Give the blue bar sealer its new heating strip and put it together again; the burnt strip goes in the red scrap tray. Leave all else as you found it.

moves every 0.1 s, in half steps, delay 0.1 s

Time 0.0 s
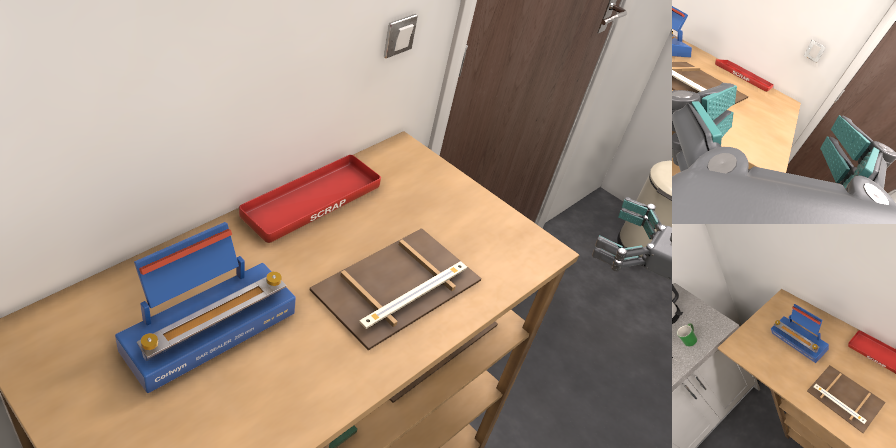C543 R654722499421508561560485579112e817731441

hold
B503500505
B512500517
R496502502 B523501533
R491504506 B533501549
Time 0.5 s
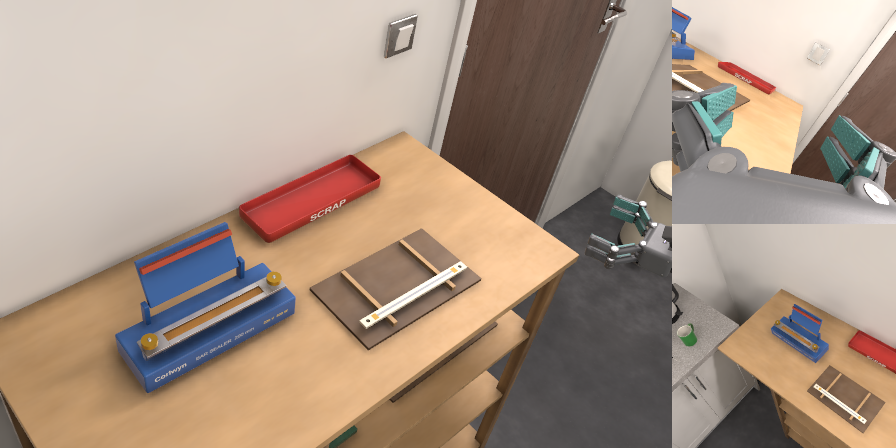C543 R647722501419507558557485581112e813731446

R490502503 B541502559
B546503566
R494500498 B548503569
B546503565
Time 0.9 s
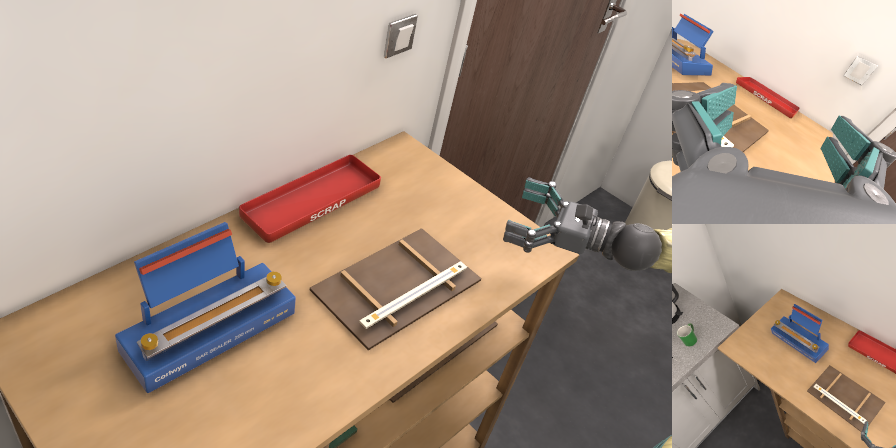C543 R602723508410508543541486590112e779731482

R502496494 B542502559
B534502548
R504498498 B524501534
B513501517
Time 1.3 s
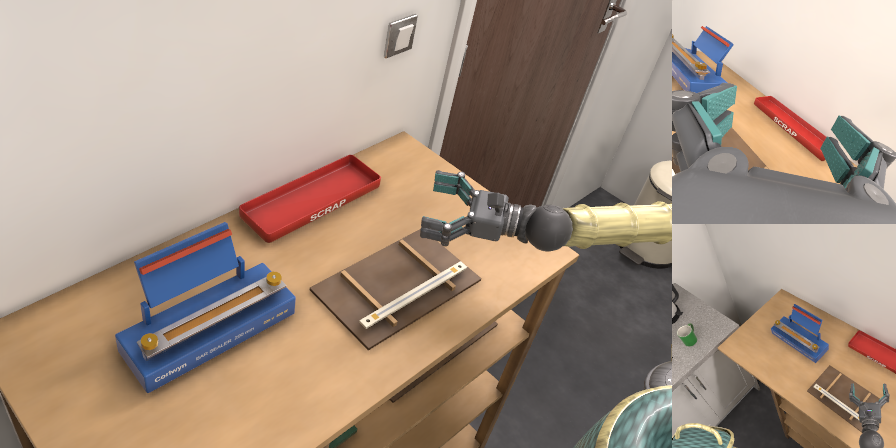C543 R563723507404508527526486595112e739731512

R507496497
R506498499
hold
R498500499
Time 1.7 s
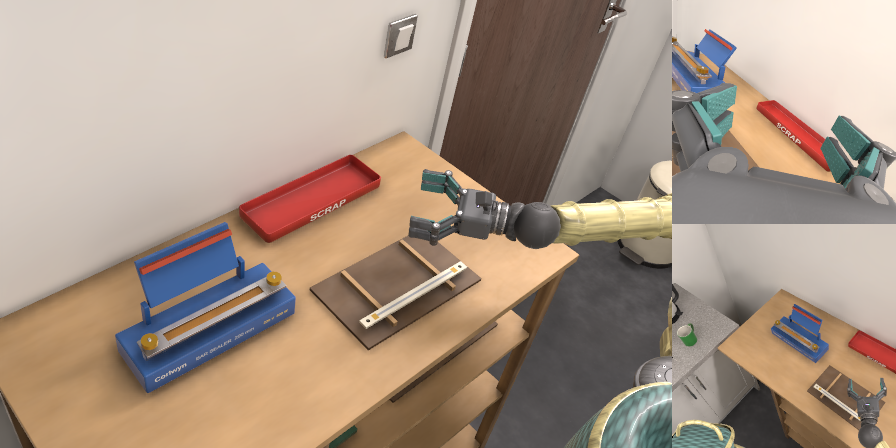C543 R560722507404507526525486596112e732731516

hold
hold
hold
hold
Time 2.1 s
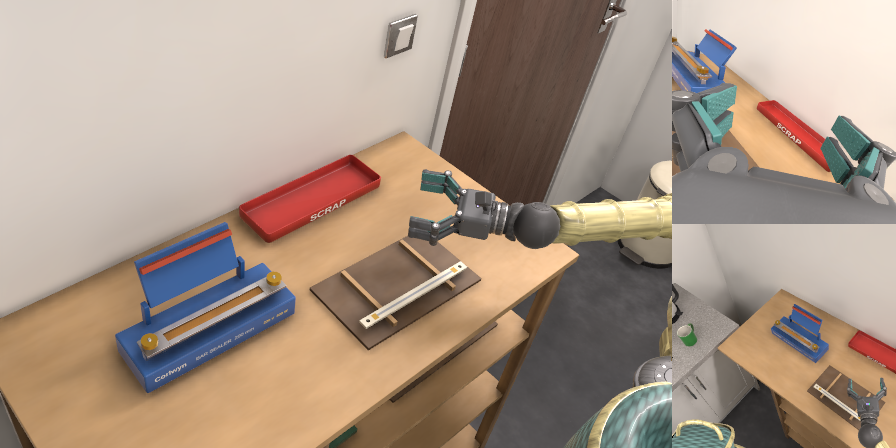C543 R560722507404508526525486596112e732731517

R489498492497494505460
R476496485491486509460
R462498480486478512460
R456496476485472514460
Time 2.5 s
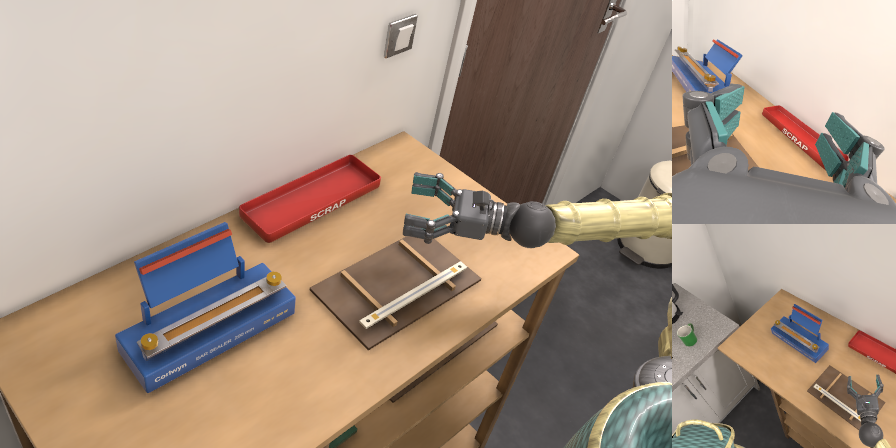C543 R556722505402504519519491598089e731732517

R453496473485470514470
R451494469485468511500
R451494472484466508500
R454496475488468506500
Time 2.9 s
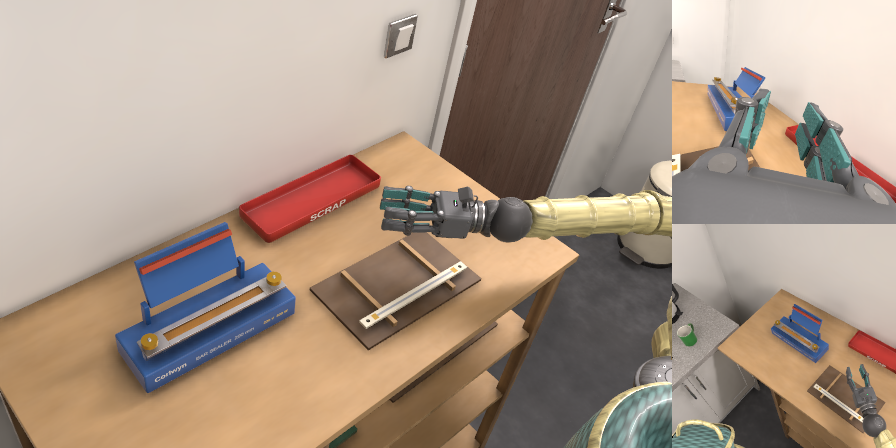C543 R546721499400496496496504600046e723735522

R467498481492476504500
R481498489496486502500
R490496490497492500500
R489496492498492499500
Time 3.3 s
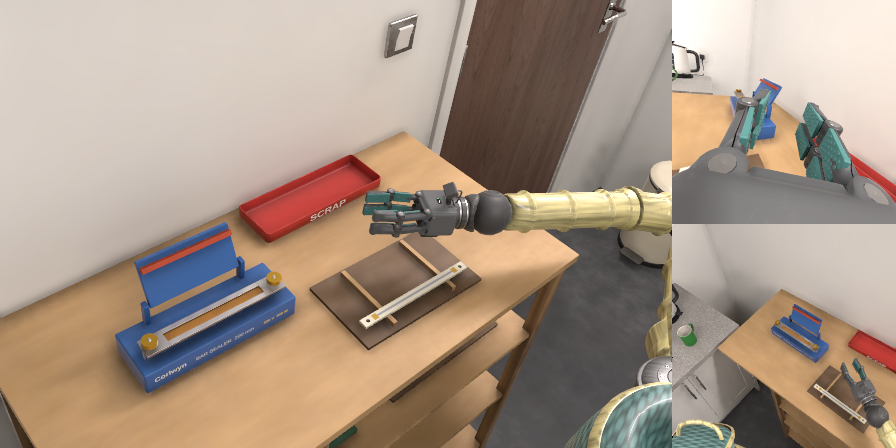C543 R540721495402493481481509598046e715736526

R487498493498492499500
R487498491498492499500
R487500491498492499500
R489500492498492499500
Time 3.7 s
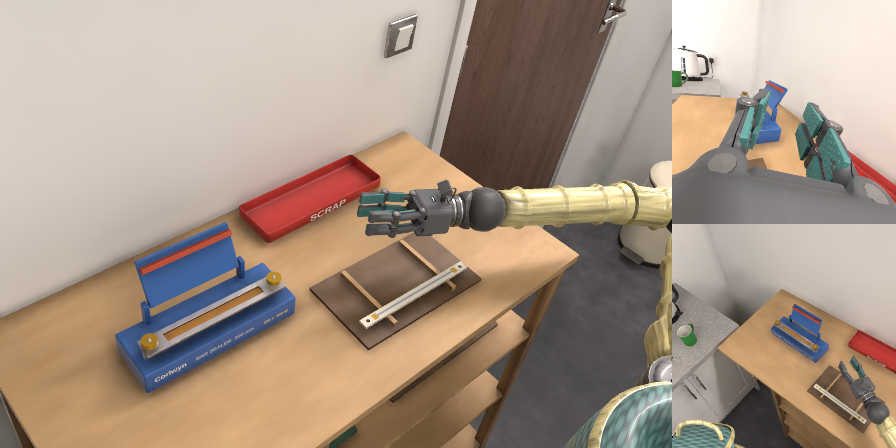C543 R537720494403493476475510596046e712733528

R487498493500492500500
R485498490498490499500
R482500487498488499500
R481498489500488497500
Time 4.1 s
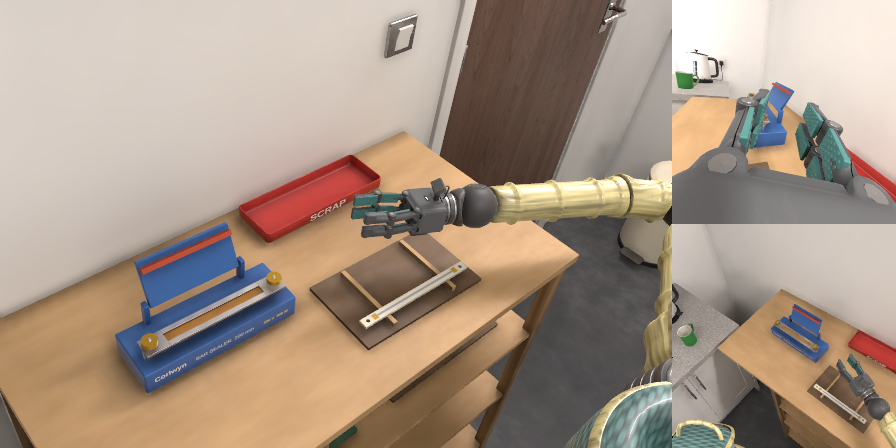C543 R535720492405493469468512594046e709729529

R481498489500488497500
R481496489500486497500
R472498485500480493500
R459498475502472487500
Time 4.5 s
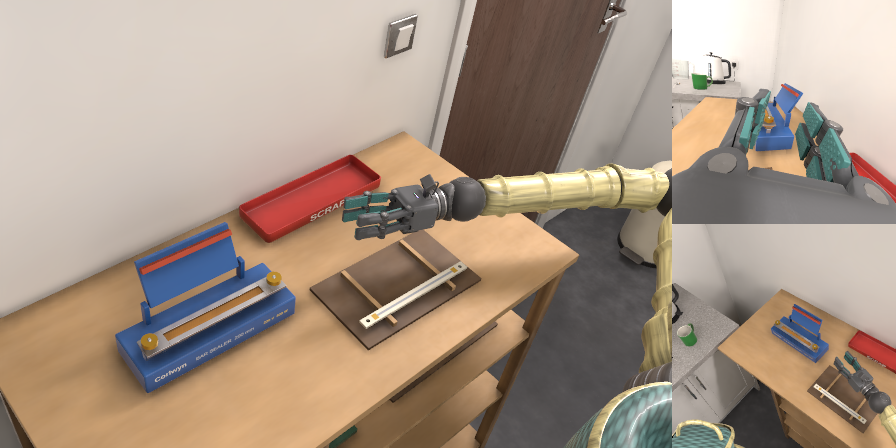C543 R531720490409495459459513590046e703723530

R451498469506470482500e425398505
R451496469509470477500e418388498
R452494471513472475500e412382489
R451498472517474470500e409378479
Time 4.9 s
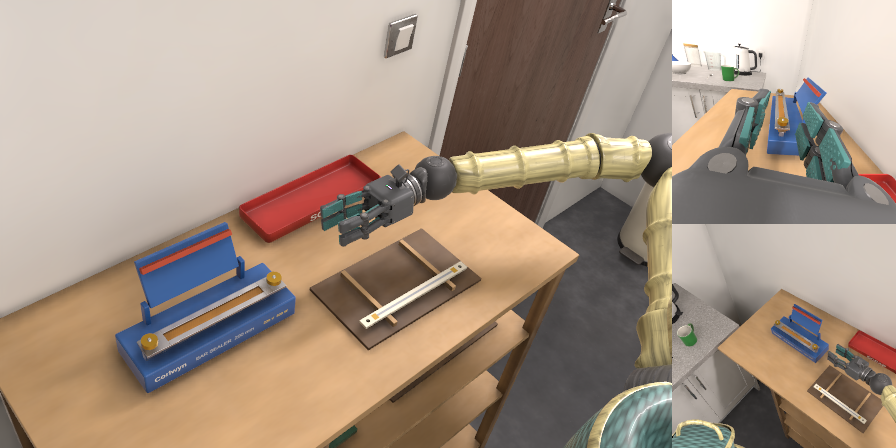C543 R521719484420509440442516580046e688704531

R451498472522476466500
R451498472526478464500
R455498473530484462500
R460498476532488462500
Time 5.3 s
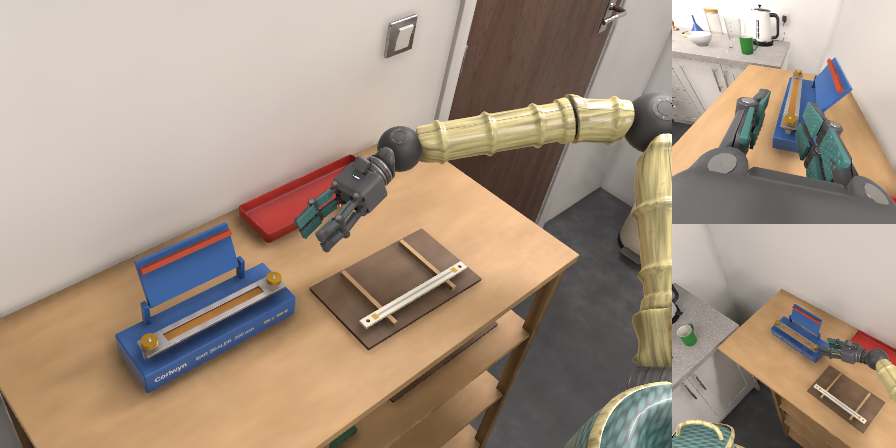C543 R511719479438538431433519572046e668677524

R460498476536492460500e400378413
R456498476543494454500e390394409
R455500477548498451500e386412408
R461498479549502456500e399428410
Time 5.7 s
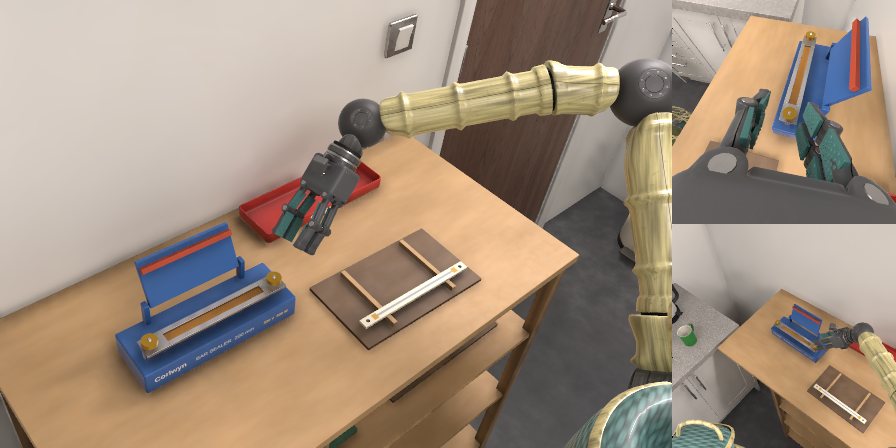C543 R502719474459572444434520573046e646651507

R466498483547506462500e405430400
R467500484544508465500
R468502482544508465500
R470504481546510467500
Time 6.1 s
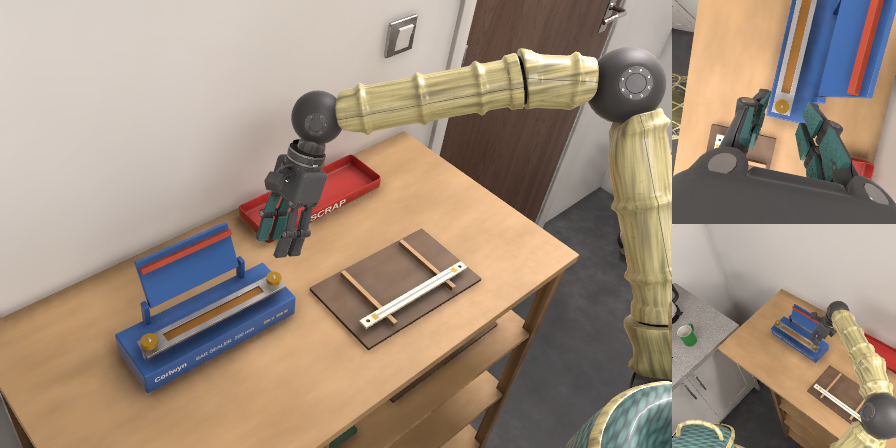C543 R495719471482595474442511581046e625636485

R476508485539508474500e415468385
R483514490527506480500e438490426
R491516499514504488500
R497510500
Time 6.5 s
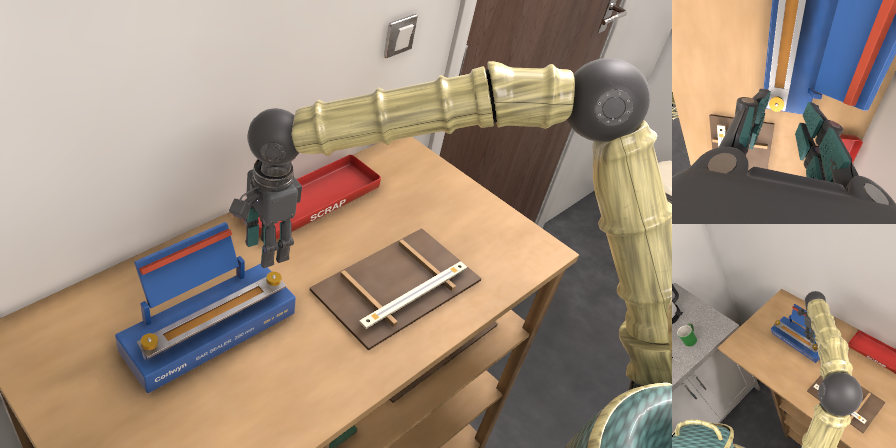C543 R491721469499600499448500585046e608628461

hold
R502500497
R500502497
R498502499
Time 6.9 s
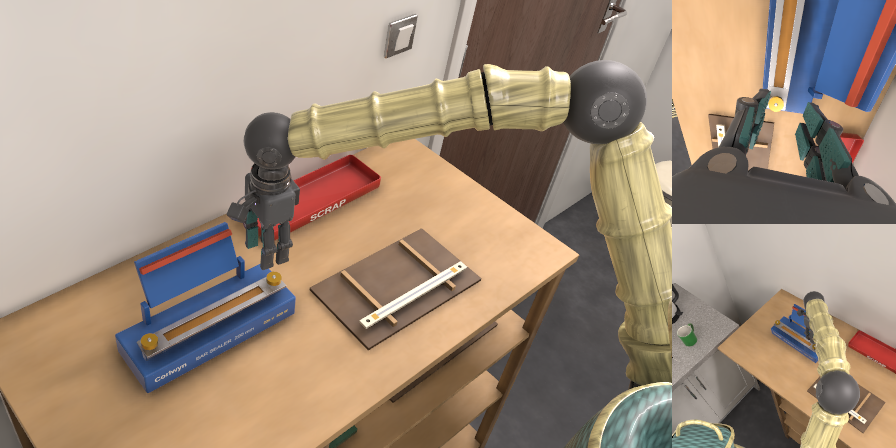C543 R491722469500600500448500586046e606628460

hold
hold
R504512498500508500496
R508524499500516500500
R512534497500524500500
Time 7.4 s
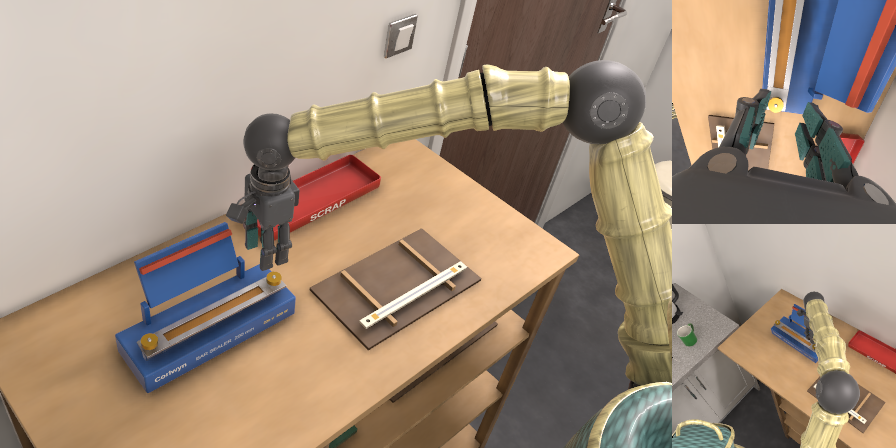C543 R491723469500600500450500587042e606628459

R513540495500530500500
R512542497500530500500
R510540497500526500500
R507534497500516500500
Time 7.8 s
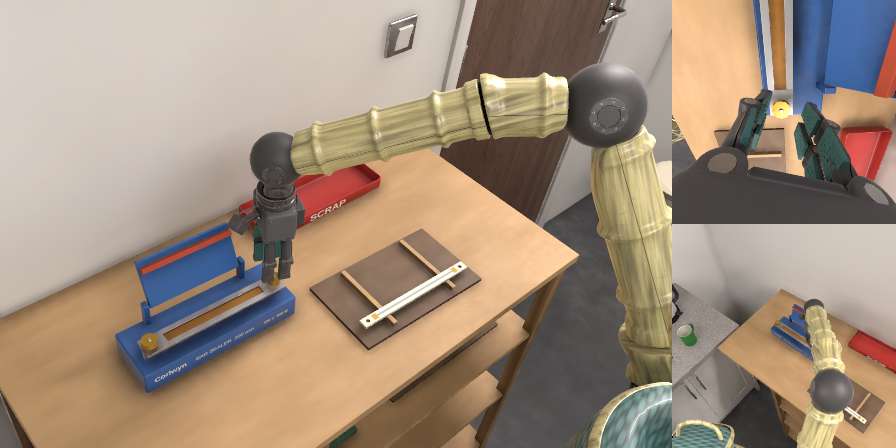C543 R493731468500600500468500595042e604627455

R504526498500508500500
R501518498e488498482
R500514500e488496476
R500508500
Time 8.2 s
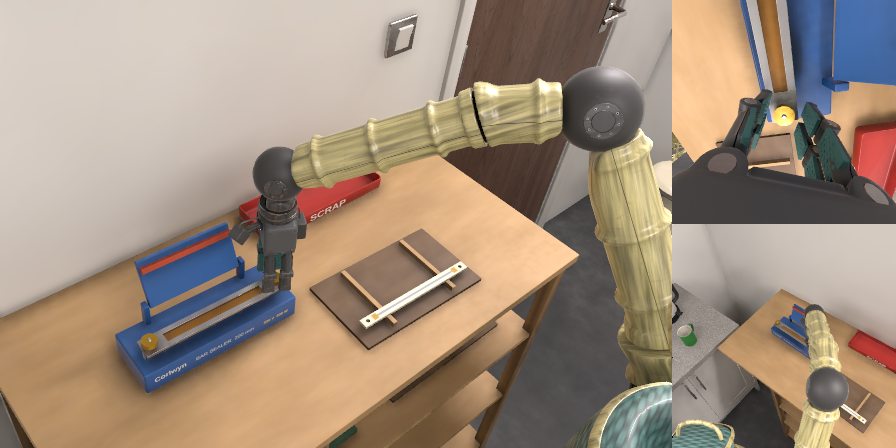C543 R494737468500600500476500597042e602627452

R500504500
hold
R501500498500500500474
hold
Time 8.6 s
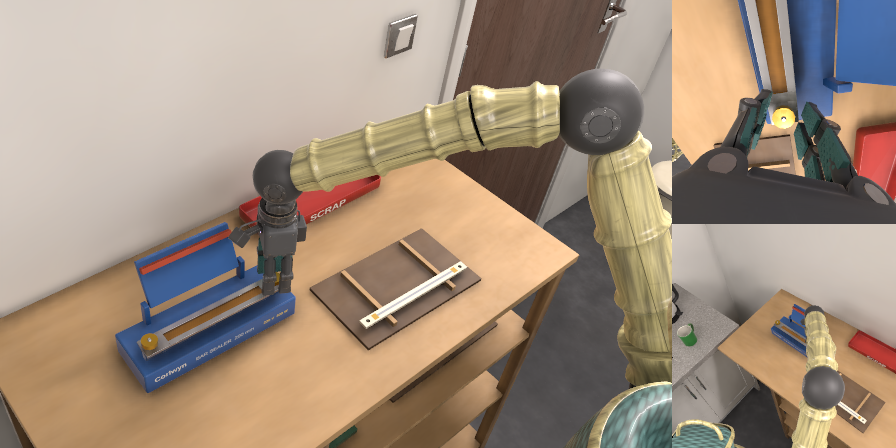C543 R494738468500600500476500597042e601627450

hold
hold
hold
hold
R500498500500484500500
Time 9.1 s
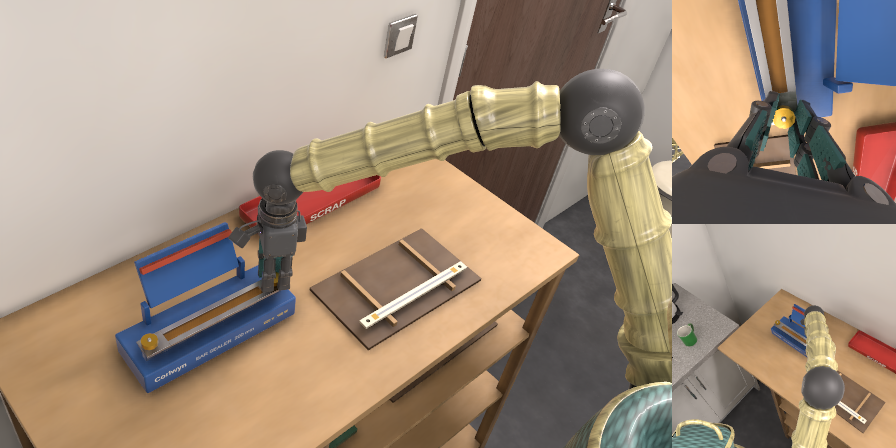C543 R495738468500600500476500597025e601627450

R500498500500464500500
R500498500500432500500e514516552
R500500500501408498500e519524573
R500498500500394500500
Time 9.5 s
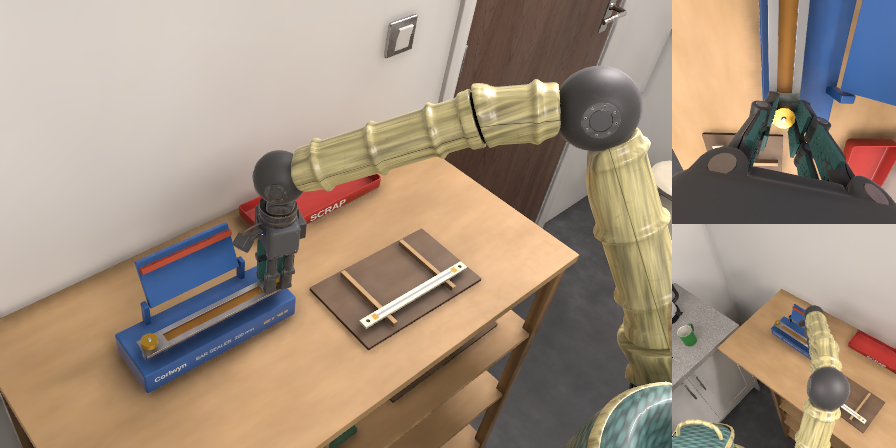C543 R495738468500600500451500587025e603628456

R500498500500392500500e519534580
R500498500500392500500
R498498499500392500500e515542575
R498498499500392500500
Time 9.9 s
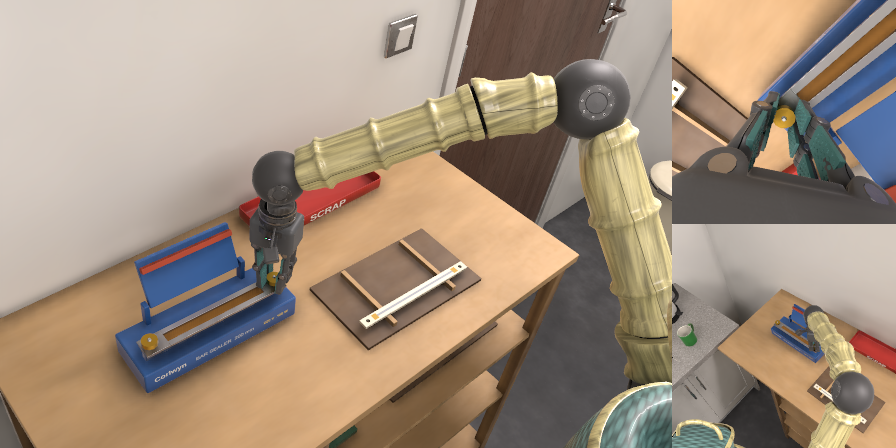C543 R495738468501600500403500526024e606635472

R499498502500394500500e511546567
R499498502500392500500
R499498502500392500500e507548559
R498498499500392500500
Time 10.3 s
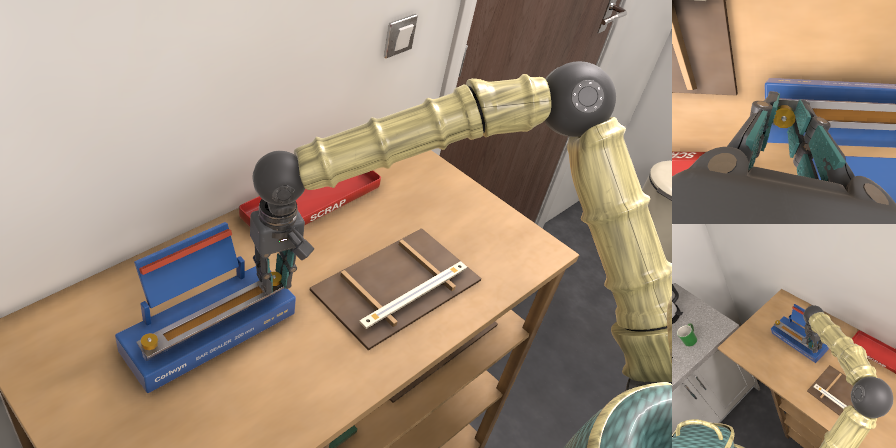C543 R495738468500600500414500449024e608645486

R498498499500392500500e502546548
R498498499500392500500
R500498500500392500500e500546542
R500498500501392498500
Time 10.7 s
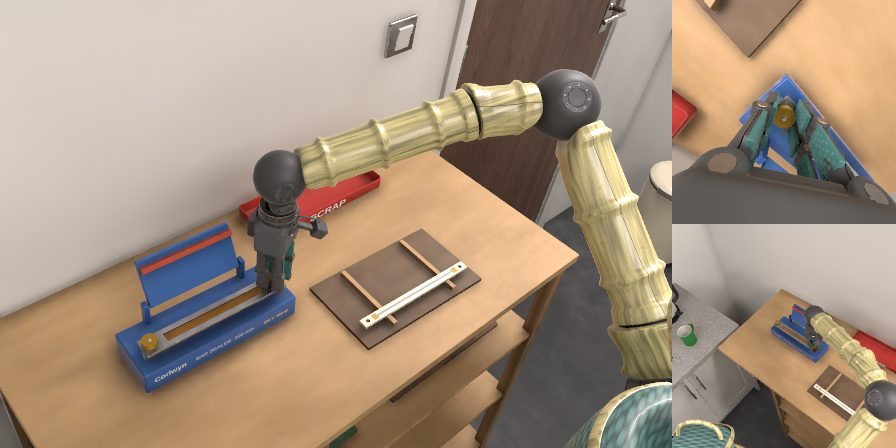C543 R495738468500600500477500403024e609654496

R500498500501392498500e497544535
R500498500502392501500
R500500500500394500500e496542529
R500500500500392500500
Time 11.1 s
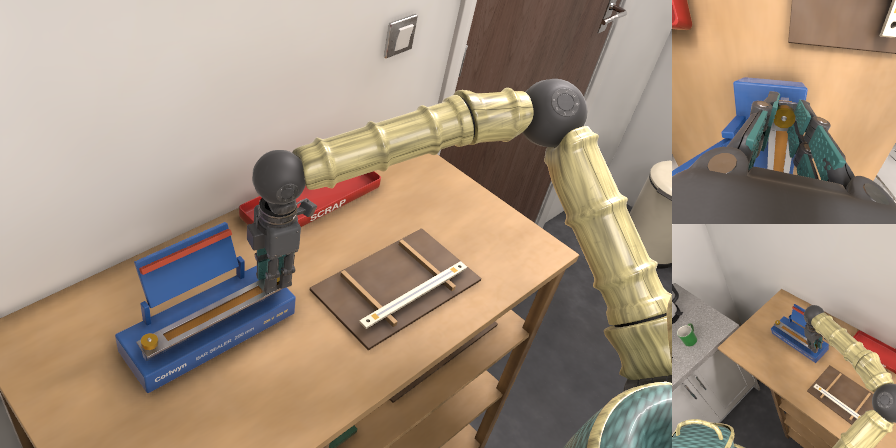C543 R495738468500600500554500416024e608663504

R500500500502392501500e495540524
R500500500502392501500
R500500500500392500500e495538521
R500500500501392498500
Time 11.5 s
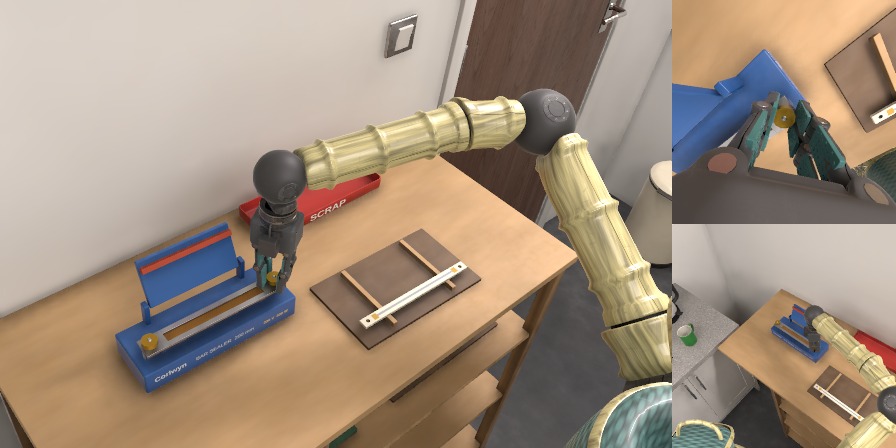C543 R495738468500600500598500481024e608672509

R500500500503392500500e493536517
R500500500502392501500
R500500500500390500500e494534515
R500500500501392498500
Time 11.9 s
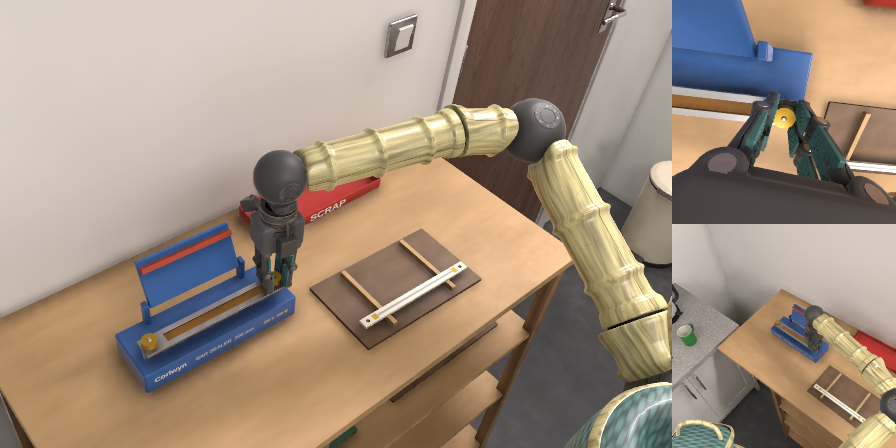C543 R495738468500600500582500558023e607679513

R500500500501398498500e495528511
R500500500501420498500
R500500500500450500500
R500500500500476500500
